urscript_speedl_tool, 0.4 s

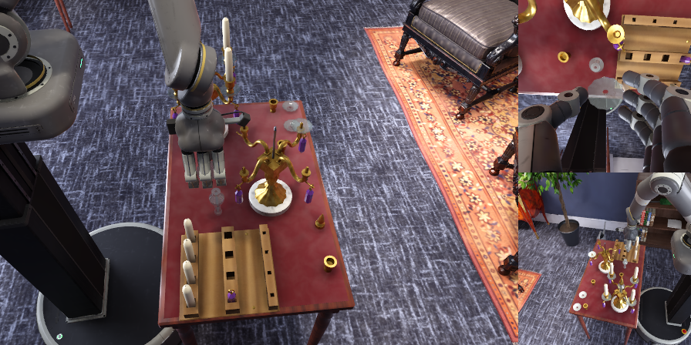R -105 688 573, 2 100 2, 10 1 -99, 52, tips 0 -37 175, 30 34 177, 0 38 178, -30 34 178. Base. Camera 917, 2 78 63, 100 -2 0

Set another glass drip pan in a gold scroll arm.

speedl(in_tool([0.124, 0.016, -0.105, 0.02, 0.01, 0.00]), a=5)
rq_move(193)
set_thumb([0.000, 0.000, 0.000])
set_index([0.000, 0.000, 0.000])
set_middle([0.000, 0.000, 0.000])
set_ring([0.000, 0.000, 0.000])
set_base([0.000, 0.000, 0.000])
